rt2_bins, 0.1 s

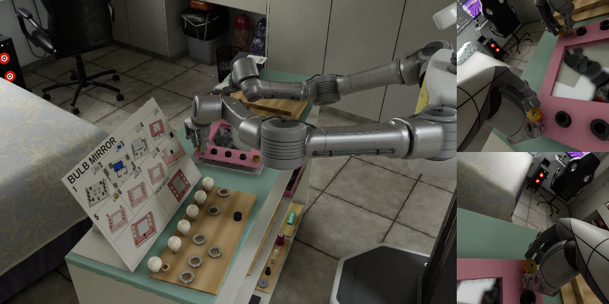R 780 -81 881, 0 -1 -100, 87 -49 1, 25, tips 15 30 134, 27 71 135, 6 71 135, -11 47 60. L 768 148 881, -1 1 -100, -73 69 1, 26, tips 15 -30 134, 26 -71 135, 7 -73 136, -11 -47 60. Base. Camera 242 1255 1740, 29 -76 -59, -93 -36 -1

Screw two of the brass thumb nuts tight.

0 128 128 128 128 128 161 193 128 128 128 128 128 128 128 128 128 128 128 128 128 128 128 128 128 161 189 128 128 128 128 128 128 128 128 128 128 128 128 128 128 128
